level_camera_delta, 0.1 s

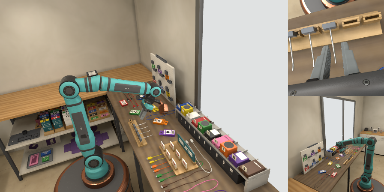R -110 855 1247, -50 85 -16, -32 -1 95, 20. Camera 1759, -5 48 88, 99 11 0

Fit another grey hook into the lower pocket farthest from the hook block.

R496510487499501499500
